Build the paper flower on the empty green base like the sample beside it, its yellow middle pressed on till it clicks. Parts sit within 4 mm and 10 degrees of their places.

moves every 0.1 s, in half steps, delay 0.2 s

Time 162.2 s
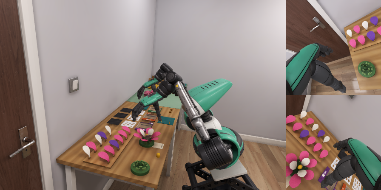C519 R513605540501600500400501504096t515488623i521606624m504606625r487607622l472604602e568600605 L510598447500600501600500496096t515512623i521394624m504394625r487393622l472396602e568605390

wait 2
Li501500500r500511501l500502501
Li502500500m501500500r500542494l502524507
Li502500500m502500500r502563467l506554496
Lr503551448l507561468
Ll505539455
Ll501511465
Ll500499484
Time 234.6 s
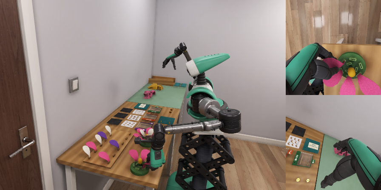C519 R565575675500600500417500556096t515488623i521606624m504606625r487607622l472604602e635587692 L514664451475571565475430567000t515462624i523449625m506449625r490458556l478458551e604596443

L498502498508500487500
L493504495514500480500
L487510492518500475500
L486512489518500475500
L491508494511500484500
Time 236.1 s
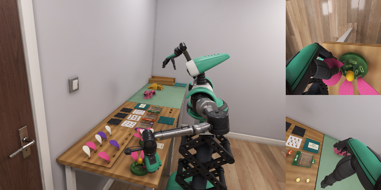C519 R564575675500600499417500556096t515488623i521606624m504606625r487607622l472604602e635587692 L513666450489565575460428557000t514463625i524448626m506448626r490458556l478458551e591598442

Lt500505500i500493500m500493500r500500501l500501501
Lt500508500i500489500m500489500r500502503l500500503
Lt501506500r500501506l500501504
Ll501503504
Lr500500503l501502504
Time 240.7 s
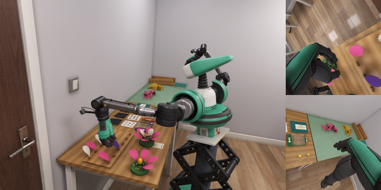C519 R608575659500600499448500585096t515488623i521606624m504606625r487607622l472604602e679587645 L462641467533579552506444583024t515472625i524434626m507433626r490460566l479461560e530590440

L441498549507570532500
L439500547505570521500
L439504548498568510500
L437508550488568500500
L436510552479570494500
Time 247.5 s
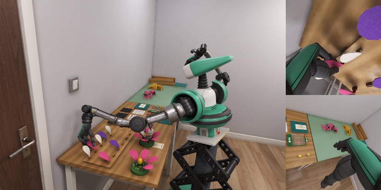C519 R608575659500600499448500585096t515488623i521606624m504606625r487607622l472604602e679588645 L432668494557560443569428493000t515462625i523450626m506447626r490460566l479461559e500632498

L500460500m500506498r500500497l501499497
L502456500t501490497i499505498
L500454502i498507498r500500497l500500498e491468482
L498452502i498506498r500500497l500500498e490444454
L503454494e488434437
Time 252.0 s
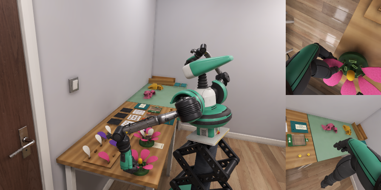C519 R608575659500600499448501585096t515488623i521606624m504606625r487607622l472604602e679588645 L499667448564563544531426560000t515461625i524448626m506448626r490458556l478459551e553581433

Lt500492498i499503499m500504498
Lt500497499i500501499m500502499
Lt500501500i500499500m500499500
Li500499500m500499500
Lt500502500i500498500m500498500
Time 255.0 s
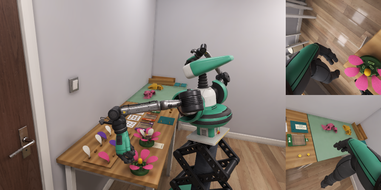C519 R608575659500600499448500585096t515488623i521606624m504606625r487607622l472604602e679587645 L493641434557573538522442578021t515471624i524435626m507435625r490460566l479461559e555573436

R502486498e503488496 L502488500e500484502
R505468497e505472495 L502472500e500460500
R505452497502500502500e503456494 L502456498e500442498
R502450498e500454498 L500450498e499438496
R500456500500500500500e500456498 L500454500e496442497
R495468503e502462498 L498466502e496450497
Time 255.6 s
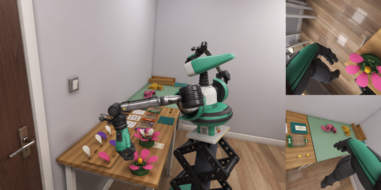C519 R608569659499600500448500585096t515488623i521606624m504606625r487607622l472604602e679582644 L493635434557573538522442578021t515471624i524435626m507435625r490460566l479461559e555566436

R495486505 L498484502e494470501
R495500503 Le496488501
hold
hold
R502498500
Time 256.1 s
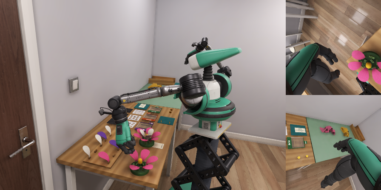C519 R608562659500600500448500585096t515488623i521606624m504606625r487607622l472604602e680575644 L493628434558573538522442578021t515471624i524435626m507435625r490460566l479461559e554556435

L500498500t500501501i500498500m500499500
L481504515498514502500
L459514536495534503500t500501500
L435522558493554503500
L419526571493568505500
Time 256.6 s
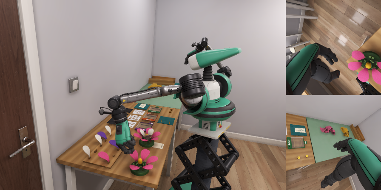C519 R608562659499600500448500585096t515488623i521606624m504606625r487607622l472604602e680575644 L492628435558573536525442578023t515472625i524434626m507434625r490460566l479461559e553556436

L412530578492574509500
L412532578494576511500
L414530579494578511500
L414530579496578511500
L416532579498578512500
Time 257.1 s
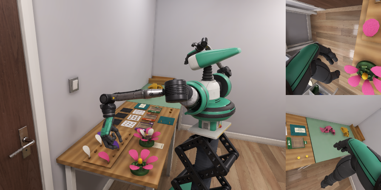C519 R608562659500600500448500585096t515488623i521606624m504606625r487607622l472604602e680575644 L472636451563577494567449554024t515473624i524434626m507434625r490460566l479461559e537564439

L416532577500576512500
L428540567500568510500
L443552551501554508500
L465558529501532506500
L486556510501514504500
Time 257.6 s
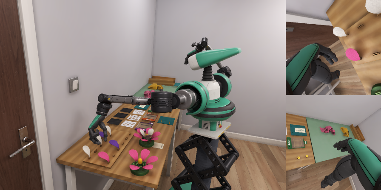C519 R608562659500600500448500585096t515488623i521606624m504606625r487607622l472604602e680575644 L450644468539582457590457501024t515473624i524433626m507434625r490460566l479461559e523578444

L498538502
L500516500
hold
hold
L500536498497500493500
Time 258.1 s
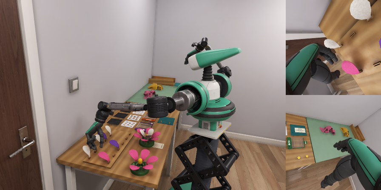C519 R608562659500600500448500585096t515488623i521606624m504606625r487607622l472604602e680575644 L445655472530583452591460487024t515473624i524433626m507434625r490460566l479461559e520583445

L500570498494500485500
L507568495491500472500
L513536494490500466500
L517516495490500466500
L521510493489500470500
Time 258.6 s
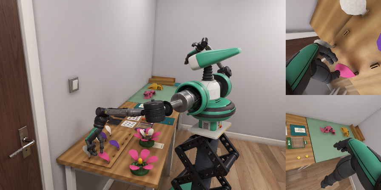C519 R608562659499600500448500585096t515488623i521606624m504606625r487607622l472604602e680575644 L446665471539577449586450489024t515473624i524433626m507434625r490460566l479461559e517592449

L534510492490500474500
L545510487493500479500
L534506490
hold
hold
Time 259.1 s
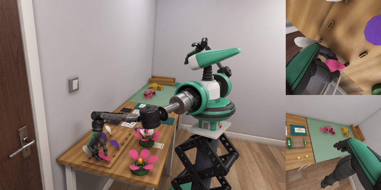C519 R608562659500600500448500585096t515488623i521606624m504606625r487607622l472604602e680575644 L454668469557561444570429493024t515473624i524433626m507434625r490460566l479461559e514600453

hold
Lt500498500i500504500m500503500
Lt500495500i500506500m500505500
Li500506500m500505500
Lt500496500i500507500m500505500
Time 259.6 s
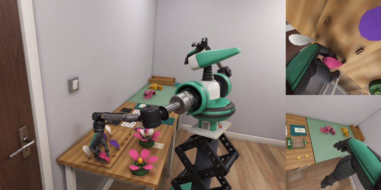C519 R608562659500600500448500585096t515488623i521606624m504606625r487607622l472604602e680575644 L456669469557560444569428494021t515472624i524435626m507435625r490460566l479461559e514599453

Lt500496500i500507500m500505500
Li500507499m500505500
Lt500496500i499507499m500505500
Lt500496500m500506500
Lt500496500m500506500
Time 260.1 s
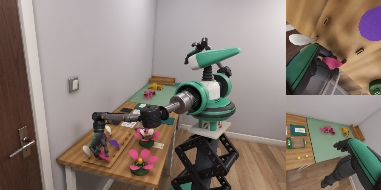C519 R608562659500600500448500585096t515488623i521606624m504606625r487607622l472604602e680575644 L456669469557560444569428494005t515465624i524446625m507443625r490460566l479461559e514599453

Lt500496500i500501500
Lt500497499m499501499
Lt501493497i499503498m499503497r500500498l500500498
Lt501492497i499504498r500500497
Lt501492498i499505499m500505498r500500497l501500497
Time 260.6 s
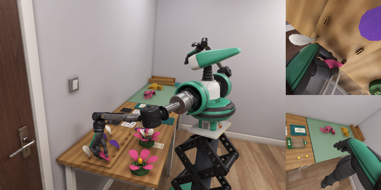C519 R608562659500600500448500585096t515488623i521606624m504606625r487607622l472604602e680575644 L456669469557560444569428494000t515463625i524449625m506447626r490460566l479461559e514599453

L500496500r500500497
L500484498r500500497l501499498
L500470498t501492497i499504498r500500497l500500498
L502456500
L502444500t501491497r500500497l500500498
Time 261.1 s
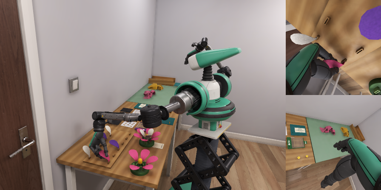C519 R608562659500600500448500585096t515488623i521606624m504606625r487607622l472604602e680575644 L456667468557560444569428494000t515462625i524451625m507448626r490460561l479460555e514599452

L502424500
L509412497502498498500
L537420484511492498500r500499498l500499498
L572444470521482495500e559390449
L600470458530474493500e584378445
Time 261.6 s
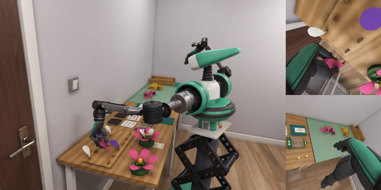C519 R608562659500600500448500585096t515488623i521606624m504606625r487607622l472604602e680575644 L457649468558561445569428493000t515462624i524450625m507448626r491460558l479460553e516592450

L613492454536470492500r499499499l500499499
L611512456536470492500
L596528461532472493500
L563550474521482495500r500498500
L533568487
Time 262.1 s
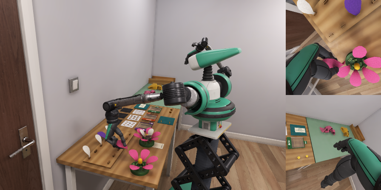C519 R608562659499600500448500585096t515488623i521606624m504606625r487607622l472604602e680575644 L483646460569568476567427489000t515462624i524450625m507448626r490459556l478458551e536566438

L511570496
L502556498
L500530500
L502510500
hold
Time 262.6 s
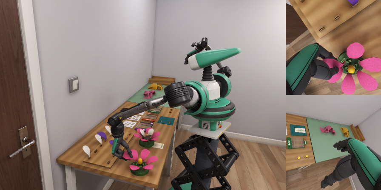C519 R608562659500600500448500585096t515488623i521606624m504606625r487607622l472604602e680575644 L489660457572568485567427488000t515462624i524450625m507448626r490457556l478458551e539566437

hold
L500510498495496505500
L503518496490492509500
L505518497
L503512496
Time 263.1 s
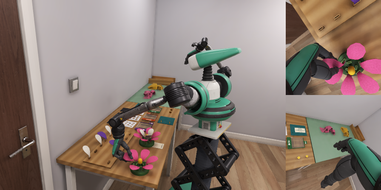C519 R608562659500600500448500585096t515488623i521606624m504606625r487607622l472604602e680575644 L490662457570569484569428491000t515462624i524450625m507448626r490457556l478458551e539566437

hold
L502504498
L503502496498500500500
L501502496494500501500
L500502502486500500500
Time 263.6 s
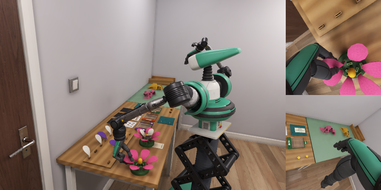C519 R608562659500600500448500585096t515488623i521606624m504606625r487607622l472604602e680575644 L490665457569570484570429493000t515462624i524450625m507448626r490457556l478458551e539566437

L498504510476500498500
L497510516470500497500
L497512516468500497500
L500510510480500499500
hold
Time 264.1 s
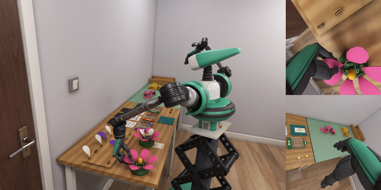C519 R608562659499600500448500585096t515488623i521606624m504606625r487607622l472604602e680575644 L490666458571565472569428506000t515462624i524450625m507448626r490457556l478458551e534567439

hold
L500498500
Lt501494498i499503499m499503499
Lt500498500i500501500m500501500
Lt500501500i500499500m500499500
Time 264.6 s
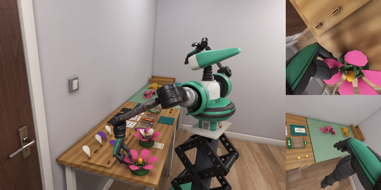C519 R608562659499600500448500585096t515488623i521606624m504606625r487607622l472604602e680575644 L490667459571563468569428511000t515462624i524450625m507448626r490457556l478458551e532569440

Lt500501500i500499500m500499500
Lt500502500i500498500m500498500
Lt500502500i500497500m500497500
Lt500505500i500493500m500493500r500501501l500501501
Lt500508500i500488500m500489499r500502504
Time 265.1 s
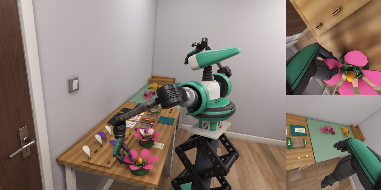C519 R608562659500600500448500585096t515488623i521606624m504606625r487607622l472604602e680575644 L490667459571563468569428511002t515464624i524448625m507446626r490457556l478458551e532569440

Lt500506500l501502505
Lt500503500r500502504l500501504
Lr500501505l500501503
Ll501501503
L496498499498500500500r500499503l501501503
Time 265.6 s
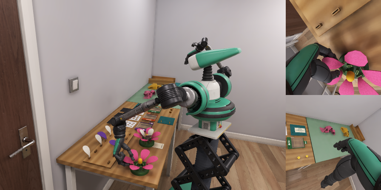C519 R608562659500600500448500585096t515488623i521606624m504606625r487607622l472604602e680575644 L490667459571563468569428511021t515471624i524436625m507435625r490460561l478460555e532569440

L476492498493492495500r500500502
L452484496491486494500l500500502
L436480495492488511500
L434470493495494532500
L456438495497498532500
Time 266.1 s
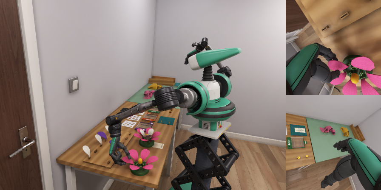C519 R608562659499600500448500585096t515488623i521606624m504606625r487607622l472604602e680575644 L484665458574560470566427518021t515472624i524436625m507435625r490460566l479461559e528573441

R504500501498500500500 L479406505499500520500
L472410536500506514500
R500500500 L448436570502514514500
L424470599504518515500
L414490611504520513500
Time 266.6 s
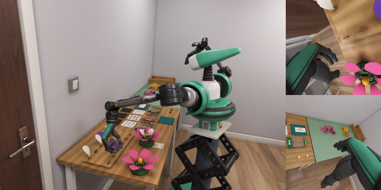C519 R609562659500600499448501585096t515488623i521606624m504606625r487607622l472604602e679575644 L472648462559574468580444518021t515472624i524436625m507435625r490460566l479461559e532568440

L412500615506520513500
L414500615506520513500
L414498615508520515500e435620582
L415500617508520515500e441594599
L416500614508520515500
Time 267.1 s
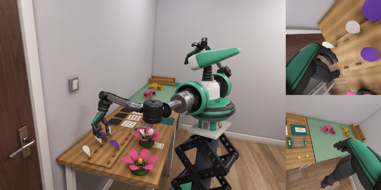C519 R608562659500600499448501585096t515488623i521606624m504606625r487607622l472604602e679575644 L450645489544582463588453502021t515472624i524436625m507435625r490460566l479461559e516591449

L426508603506520513500
L450524569503514509500
L474536536
L490528510
L498512502
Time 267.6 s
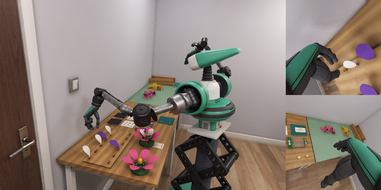C519 R608562659500600499448501585096t515488623i521606624m504606625r487607622l472604602e679575644 L431648512531587462592462487021t515471624i524436625m507435625r490460566l479461559e504607473

hold
hold
L499532506499502494500t500501500i500498500m500499500
L501562508498502486500
L510564504494502477500
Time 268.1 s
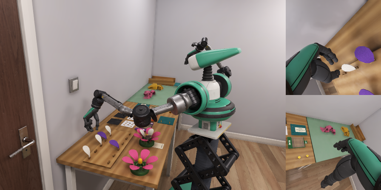C519 R608562659500600499448501585096t515488623i521606624m504606625r487607622l472604602e679575644 L431651513530587462592463487021t515472624i524436625m507435625r490460566l479461559e504609475

L519542495492500474500
L530522491493500481500
L535512488496500489500
L524504490
L511500496
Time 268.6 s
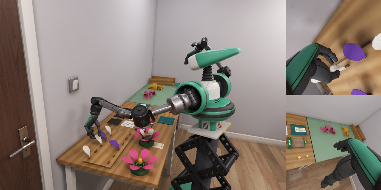C519 R608562659500600499448501585096t515488623i521606624m504606625r487607622l472604602e679575644 L436663512545579457583446488023t515472625i524434625m507434625r490460566l479461559e503612482

hold
hold
Lt500496500i500503500m499502500
Lt500494500i500505500m499505500
Li500505500
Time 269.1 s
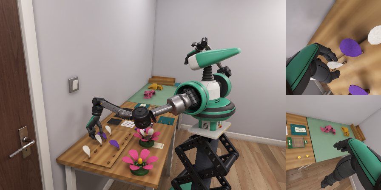C519 R608562659500600499448501585096t515488623i521606624m504606625r487607622l472604602e679575644 L438663512546578457583445488023t515472625i524434625m507434625r490460566l479461559e504613479

Lt500495500i500506500m500505500
Lt500495500i500506500m500505500
Lt500495500i499506500m500505500
Lt500495500i499506500m500505500
Lt500495500i500506500m500505500
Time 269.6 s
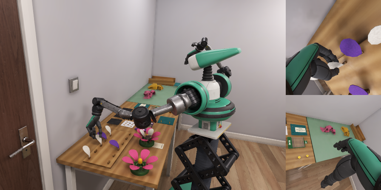C519 R608562659500600499448501585096t515488623i521606624m504606625r487607622l472604602e679575644 L438663512546578457583445488007t515464625i524442626m506442625r490460566l479461559e504613479

Lt500495500m500505500
Lt500498499i500502499m500500499
L500498500t501493497i499503498m500502498r500499499l500500499
L500486500t501489496i498504498m500503498r500500497l501500497
L500468500
